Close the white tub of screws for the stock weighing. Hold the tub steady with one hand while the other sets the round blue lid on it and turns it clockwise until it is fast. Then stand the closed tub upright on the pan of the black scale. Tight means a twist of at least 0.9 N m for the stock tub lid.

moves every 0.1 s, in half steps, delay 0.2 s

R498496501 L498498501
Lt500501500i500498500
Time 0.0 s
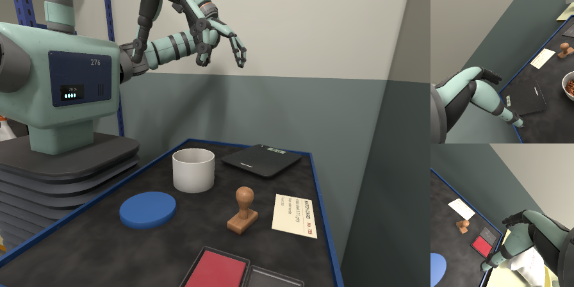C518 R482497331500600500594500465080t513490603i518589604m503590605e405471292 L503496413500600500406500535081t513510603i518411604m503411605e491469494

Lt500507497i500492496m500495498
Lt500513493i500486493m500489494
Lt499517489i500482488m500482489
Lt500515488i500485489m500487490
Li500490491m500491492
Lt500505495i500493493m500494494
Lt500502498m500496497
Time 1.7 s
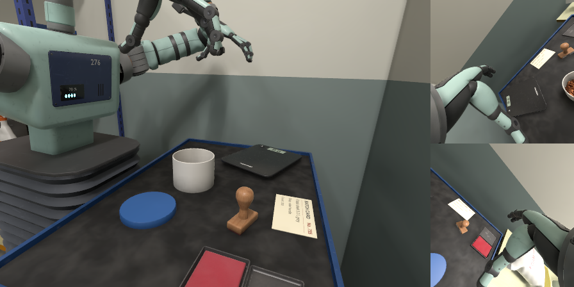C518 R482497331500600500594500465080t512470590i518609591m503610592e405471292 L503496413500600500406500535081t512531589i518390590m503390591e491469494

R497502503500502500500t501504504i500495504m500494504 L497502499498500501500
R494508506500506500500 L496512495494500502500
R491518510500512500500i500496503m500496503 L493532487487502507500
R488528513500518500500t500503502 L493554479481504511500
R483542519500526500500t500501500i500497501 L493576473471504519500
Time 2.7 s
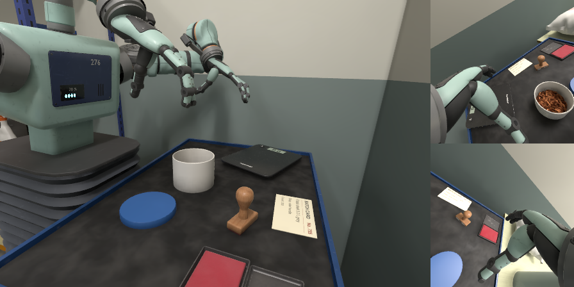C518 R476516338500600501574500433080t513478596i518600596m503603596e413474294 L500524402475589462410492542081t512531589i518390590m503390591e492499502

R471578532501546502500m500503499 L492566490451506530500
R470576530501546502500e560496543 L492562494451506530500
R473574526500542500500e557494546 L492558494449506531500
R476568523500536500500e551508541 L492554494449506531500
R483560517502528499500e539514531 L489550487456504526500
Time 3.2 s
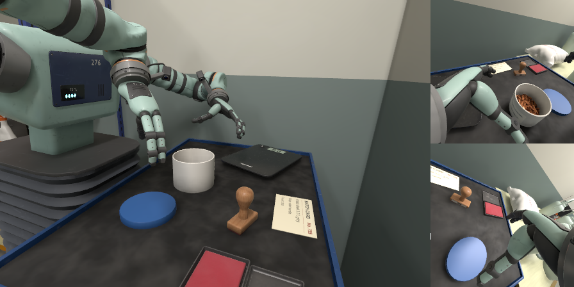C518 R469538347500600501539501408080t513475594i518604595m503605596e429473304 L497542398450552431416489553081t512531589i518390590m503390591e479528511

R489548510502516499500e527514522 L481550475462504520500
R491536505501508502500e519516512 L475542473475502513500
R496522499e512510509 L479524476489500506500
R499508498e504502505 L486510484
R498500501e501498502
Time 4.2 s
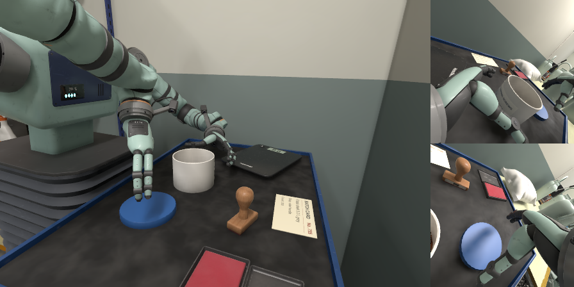C518 R466551350499600501525501403080t513475594i518604595m503605596e436476310 L492553392441521422419491558081t512531589i518390590m503390591e467548506

R496496499 L496494499
R496494499
L498496501
hold
hold
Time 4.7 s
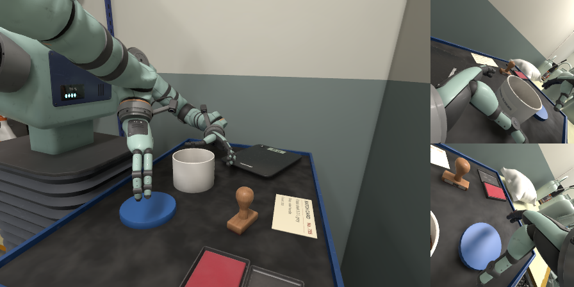C518 R466551350499600501525501403080t513475594i518604595m503605596e436476310 L492553392441521422419491558081t512531589i518390590m503390591e467547506

R499510498m500499500 L492502490500502500500
R499524498 L486510477503504501500
R501538497e510518505 L479518465506506500500
R501548497e513520508 L476522457506506500500
R499544498e513522508 L476518462504504501500
R497532499e512514509 L475510471
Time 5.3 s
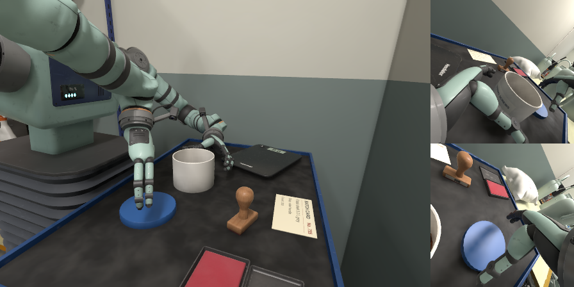C518 R467558349499600501525501403080t513475594i518604595m503604596e438480311 L489557386438523425421489561081t512531589i518390590m503390591e468549500

R498522501e509508507 L479502478
R498518501e506508506 L483498483
Re503506503 L488498491
hold
hold
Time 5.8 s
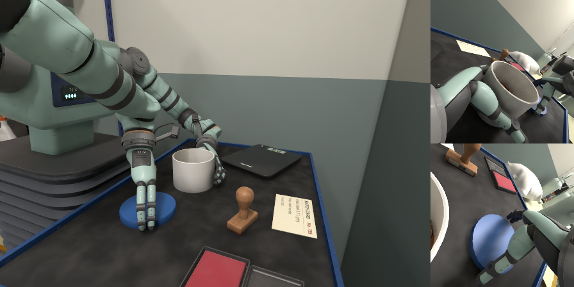C518 R467566349499600501525501403080t513475594i518604595m503604596e440482313 L484559379437524426422489562081t512531589i518390590m503390591e469551496

R498498501 L497496499
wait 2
Rt500502502i500497503m500498502 Lt500498502i500503502m500503502
Rt500504503i500494504m500496503 Lt500496504i500505504m500505504
Rt500504503i500494504m500496503 Lm500505504
Rt500504502m500495503 Lt500496503i500499499m500505504
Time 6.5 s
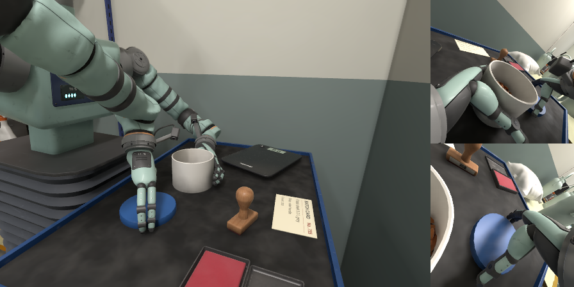C518 R467567349499600501525502403080t513476595i518603596m503603597e440482313 L484559379438524426422488562081t512530590i518391590m503391592e469551496

Rt500501501m500501500 Lm500505504
Rt500511505i500489504m500497501 Lt500498502m500505504
Rt501525508i499479506m500492501 Lt500498502m500505504
Rt502536508i499473506m500487502 Lt500497502i500499500m500501500
Rt502532508i499476506m500491502 Lt500497502i500499500m500499499
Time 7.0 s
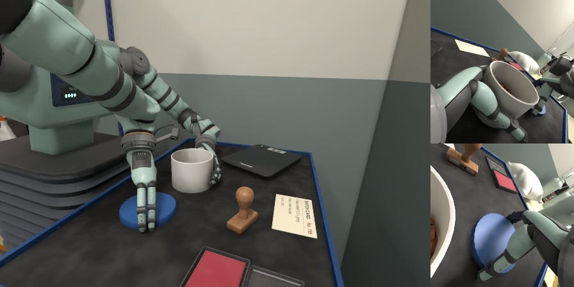C518 R467566349499600501525501403080t512479598i518597599m503599599e440482313 L484559379438524426422488562081t512526594i518391590m503398598e469551496

Rt502532507i499475506m500491503
R497498499t502531507i499476506 Lt500497501i500503502m500504502
R497488499t501528506i499478506m500492502
R498474501499500498500t500523506i499480506m500493502 Lt500498501
R498448501t500518505i500484505m500495501
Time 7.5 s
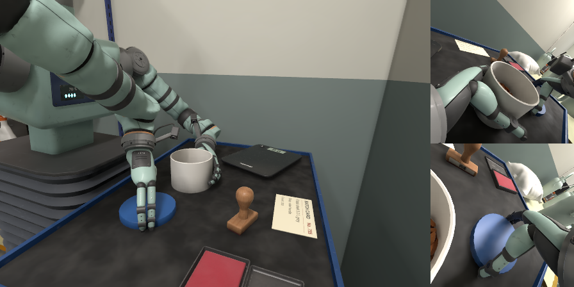C518 R467565349499600502525502403080t513482599i518597600m503596601e440482313 L484559379438524426422488562081t513523596i518392592m503400599e469551496

R499426503500498500500t500513504i500487505m500497501 Lt500498502i500501501
R503420509500486500500t500509503i500490504m500498501 Lt500498501m500503501
R509426518500470500500t500506502i499493503m501500500 Lt500497501i500502501
R514444527500452500500t500503501i499494503 Lt500496502i500503502m500504502
R518466532500440500500t499501500i499495502m500501500 Lt500495502i500503502m500505502
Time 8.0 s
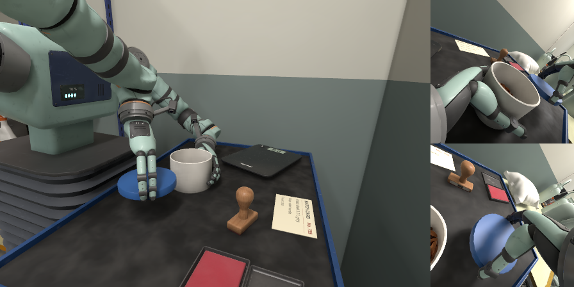C518 R468548351500600502536502407080t513481599i518597600m503597601e435468312 L484559379438524426422489562081t513521597i518394593m504401600e469551496

R520482533500436500500t499499499i500495502 Lt500495502i500503502m500506502
R518488534500436500500t499499499i500496502m500501500 Lt501495502i500503502m500506502
R519490536500436500500m500501499 Lt500495502m500506502
R519492536500436500500 Li500502501m500506502
R520492533502436499500t501502501i499495502m500499500 Lt500496502i500502501m500507502
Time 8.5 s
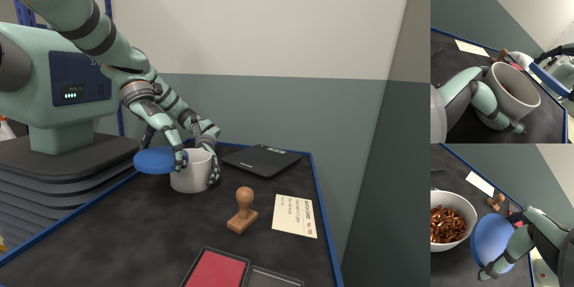C518 R473543360498600500582502443080t512479597i518598600m504598600e432464311 L484559379438524426422489562081t513517599i518398596m504402601e469551496

R521492535502436499500t501503501i499494502 Li500502501
R518492534502438499500t500505502i499493502 Lt501496502i500502501
R518492534502436499500m500499500 Lm499507502
R519492536502436499500t499503501
R518494534500438500500t500506502i500492503m500498500 Li500501501
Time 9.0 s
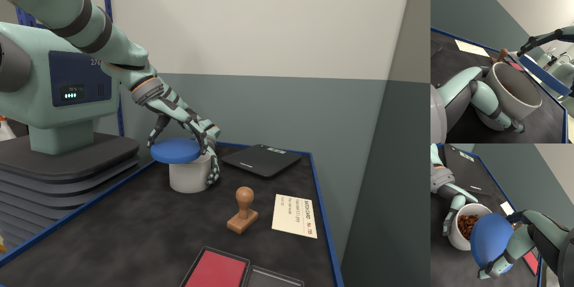C518 R479541370498600499600502501080t513481598i517597600m504598600e429466307 L484559379438524426422489562081t512515600i517401597m504404602e469551496

R517496530500444500500t500507503i500490504m500497501 Lt501495502i500502501m500507502
R516498526502450499500t500507503 Lt501493503i500503502m500507502
R511502519502464499500 Lt501492503i500504502m500508502
R506506511502480499500 Lt501491503i500504502m500509502
R499504504502492499500t500506502i500493503m500499500 Lt501490503i500504502m499511503
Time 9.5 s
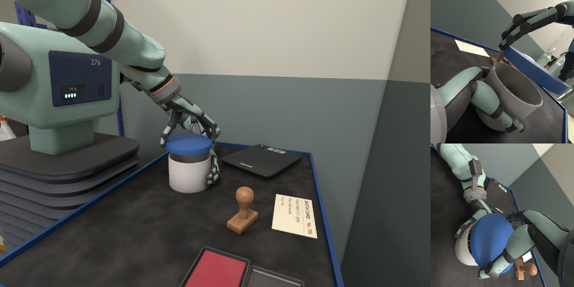C518 R484541378499600498587502549080t513481598i518597600m504597600e430467308 L484559379438524426422489562081t513514601i517404599m504404603e469551496

Rt500504501 Lt500489503i500505502
R498496501t499503501i500494502 Lt500488503i500506502m499512502
Rt499502500 Lt500486503i500507502m500512502
R498500501t499501500i499494502 Lt501485503i500508503m500513502
R496506499497500499500t499502501i499492503m500498501 Lt501484503i500508503
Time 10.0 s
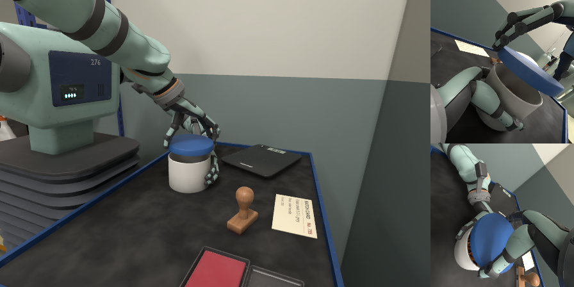C518 R485542378499600499585501552080t513481598i518598599m504597600e430468308 L484559379438524425422489562081t512513601i517406600m503405603e469551496

R494514500494500496500t499505502i499490504m500497501 Lt501483503i500509503
R494518502494500494500t500507502i500489504m500496501
R494520502496500495500t500507503i500490504 Lt500482503i500511503m499514502
R496518501i500491504m500497501 Lt500481503
R496514501t499505502 Lt501479504i500512504m500515502
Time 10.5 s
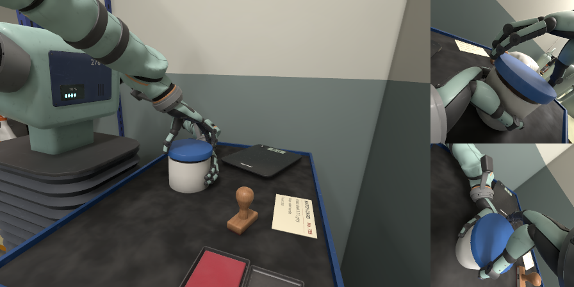C518 R484546378502600495585500552080t513481598i518597600m504597600e432470308 L484559379438524426422489562081t513511601i518406600m504405603e469551496

R497512499i500492503m500498501 Lt501478504i500513504
R497510499t500503501i499494502m500499500
Rt500501500i499495502 Lt501475504i499514504m499515502
Ri499496502m499500500 Li499515504
Ri500494503m500499501 Lt503473503i499516504m499516502
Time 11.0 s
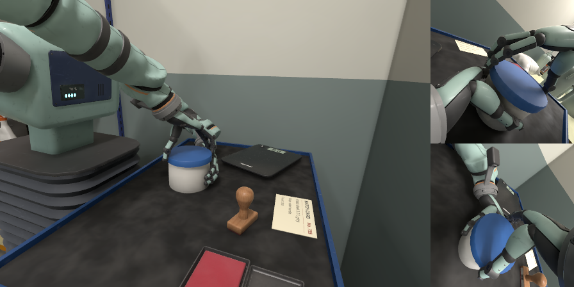C518 R484549378503600495585500552080t513481598i518598600m504597600e433473308 L484559379438524425422489562081t511512602i518407600m504406604e469551496

Rm500498501 Lt504473503i500517504
Rt499504501i500491503m500496501 Lt504472503i500518504m499517502
Rt499516505i499483505m500492501 Lt504472502i499520504m499518502
Rt501531507i499474506m500487502 Lt504471502i499521504
Rt501535507i499472506m500486502 Lt504470502i499522504m499519502
R497502499498502501500t502537507i500471506m501486503 Lt504469502i499523505
R497504499500510500500 Lt504468501i499524504
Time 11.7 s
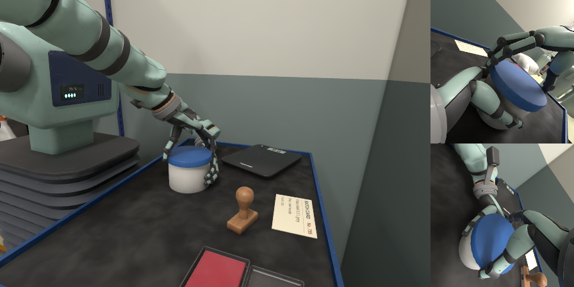C518 R484549378503600495585500552080t512481598i517596600m503595601e433473308 L484559379438523425422489562081t512510603i518406600m503405604e469551496

R497504499500520500500 Lt504467501i499525504m499520501
R497504499500534500500 Lt504466501i499527505m499521502
R497504499500548500500
R497504499500564500500
R498504501500578500500
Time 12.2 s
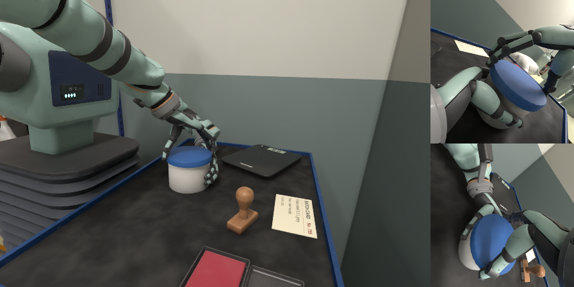C518 R484549378502600495594500534080t512481599i518595601m504595601e436473311 L484559379438523425422490562081t512509603i517406600m503405604e468551496

R498504501500590500500
R499504498500600500500
R497504499497604499500 Lt506467501i499528504
R497504499497604499500
R497504499498604501500t504538506i498473506m499486503
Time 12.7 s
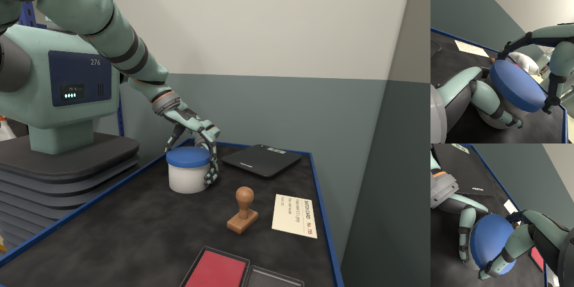C518 R484549378497600496589501455080t512481599i518595601m504595601e447472328 L484559379438523425422490562081t511509603i517406600m503405604e468552496

R497504499500604500500
R496504499499604498500e522532545
R496506499497604499500 Lt506468501i499529504
R496506499498604501500
R496506499500604500500
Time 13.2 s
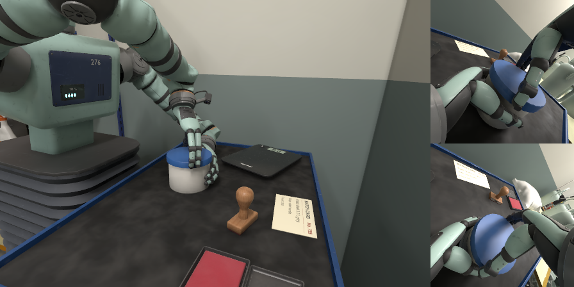C518 R484549378495600500511501401080t514482600i517596600m503596602e454477342 L484559379438523425422490562081t511509603i517406600m503405604e468552496

R496506499500604500500t501536505i500471506m501484502e506550500
R496506499500604500500
R496506499500604500500
R496506499500604500500t499535505e495572468
R497506499501604502500 L497498499
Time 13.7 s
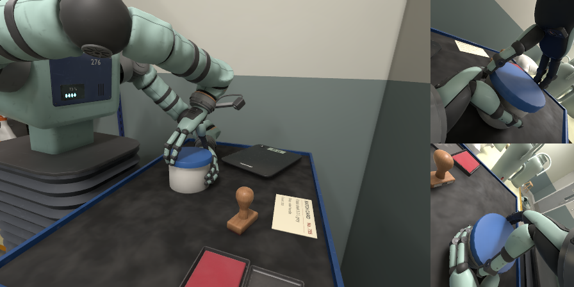C518 R484549378498600505423501436080t515483600i517597600m503596602e455489340 L484559379438523425422490562081t511509603i517406600m503405604e468551496

R497506499501604502500e480576454
R496508499500604500500t497535505 L497500499t507469501i499530504m499520502
R496508501502604499500
R496506501502604499500 L497502497
R497506499503604501500
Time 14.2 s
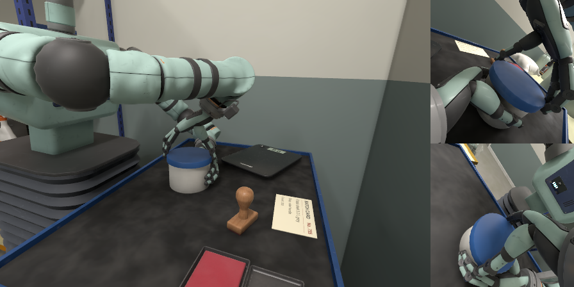C518 R484550378503600504404501529080t515482600i518597600m504595602e448511327 L484559379438523425422490562081t512509603i518406600m504405604e468552496

R498508501503592501500t496535505e448596485 L497502497
R498508501501578502500e454582497
R498506501500562500500
R500506500500546500500
R503506501502534499500t508534506m496482503
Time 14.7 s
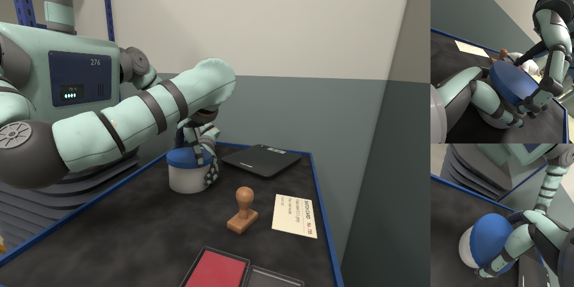C518 R483550378505600502457501590080t507482599i521596601m506596601e436532322 L484560379438523425422491562081t513509603i518406600m504405604e468552496

R504506501502526499500t514533506m494481503
R504506501500518500500t519533507i492472505 L496504495
Rt522533507i491472505m491480503 L496504495504494501500
Rt525533506i490472505
Rt527534506
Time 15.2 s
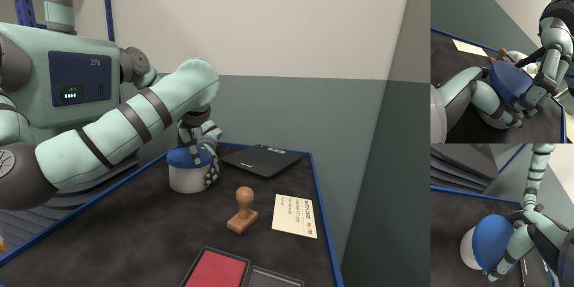C518 R483550378505600502474500597080t499483598i525594601m510597601e433536322 L484559379435523427424490564081t511509603i518407600m504405604e470551495

Rt519531507i493478505m494484503
Rt505508504i498493503m497495502
Rt497500499i501500500m500501500
Rt498499499i500501499m499501499 Lt509469501m498519501
Rt500499499i499501499m500502498
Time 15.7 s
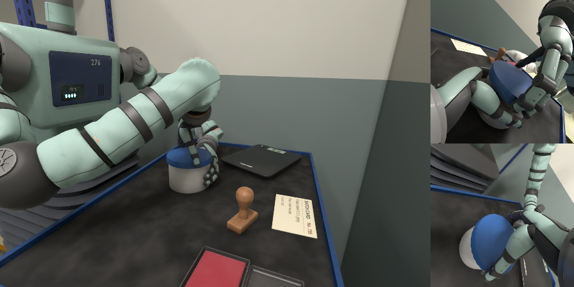C518 R483550378505600501474500597080t502482598i525595601m510597601e433536322 L484559379434523428425489565081t511509603i518407600m504405604e470551495

Rt501499499i499502498m500503497
Rt503496498i498506496m500506496
Rt510492495i496510493m497508495
Rt513492494i494508495m496506496
Rt514494495i495504498m495503498 Lt501469501
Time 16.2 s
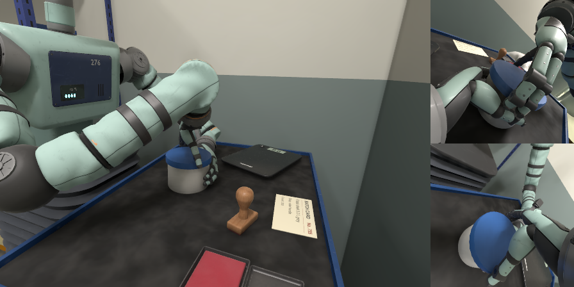C518 R484551378506600501478501598080t499478595i524600597m509601598e433537323 L483560379437524426423490563081t517509603i518407600m504406604e469552495

R498496501t513497497
R498486501t505501501i498499500m498500500 L499500503t498469501m499518501
R498472501t500503503i499499500m499500500 L501496504
R495452498t497503504 L501496504
R489432493 Lt498469501
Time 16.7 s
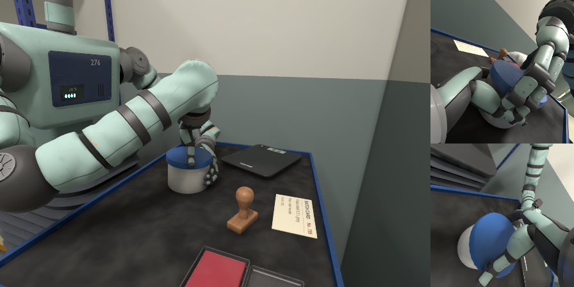C518 R484549378506600501479500598080t516471590i518605594m504606595e433536322 L483559379438524426422490562081t517509603i518406600m504406604e469551496

R471424478
R455426463e491474467 Lt497469501i500530505m500518502
R450436456e484480466
R452448460
R465464472
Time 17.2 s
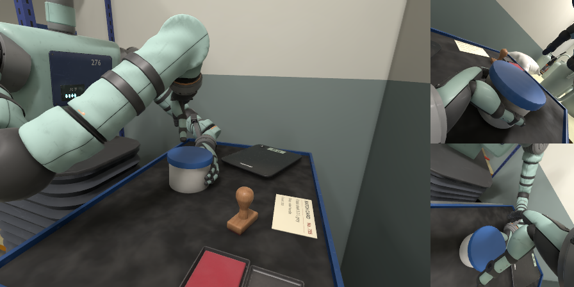C518 R477531372506600501479500598080t513473594i518605594m504606595e433528315 L484559379438524426422489562081t514509603i517406600m503405603e469551496

R479478482
R490490491 Lt499469501i500530504
hold
R498498501
hold
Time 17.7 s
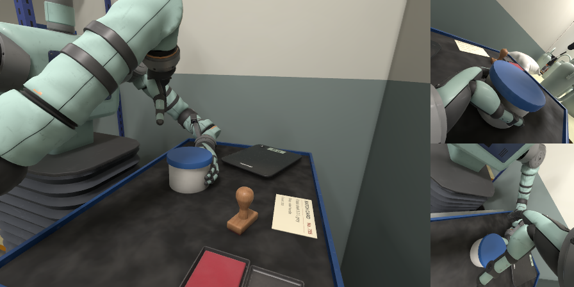C518 R470525367506600501479500598080t513473593i518605594m504606595e431526311 L484559379438524426422489562081t513509603i518406600m504405604e469551496

hold
hold
L498486501
L501472502
L512452509500498500500
L526440520500494500500
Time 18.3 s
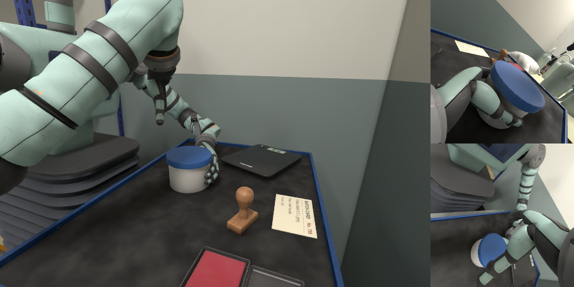C518 R471525367505600501479500598080t513473593i518605594m504606595e431526312 L484557379438524426422489562081t511509603i518406600m503405603e470550496

L549452538500490500500
L572474553500486500500
L583488560500482500500t503469501i499530504
L583492562500482500500
L581494561500484500500
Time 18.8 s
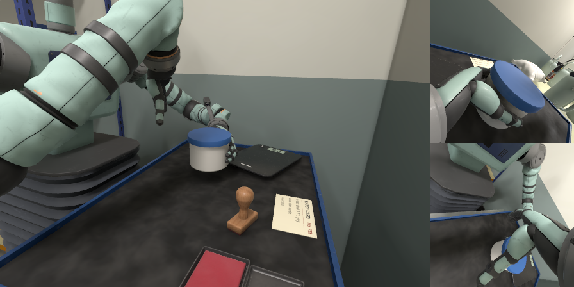C518 R471525367506600501479500598080t513473593i518605594m504606595e431526312 L500548390446524419416488553081t511509603i518406600m503405603e473542505

L580494559500484500500
L578494557499482498500
L575498556499482498500
L567504551500484500500
L556510544500488500500
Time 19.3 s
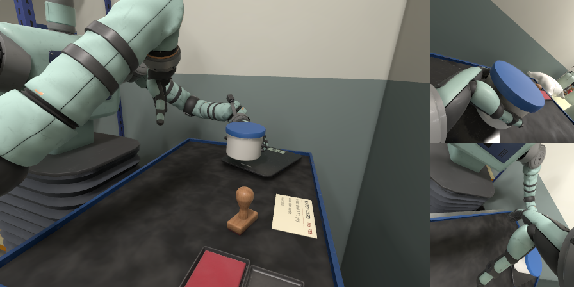C518 R471525367506600501479500598080t513473593i518605594m504606595e431526312 L523548406459524412409488539081t512509603i517406600m503405604e471539510

L535518528500492500500
L514526510
L503524501
L497516499
L496508499
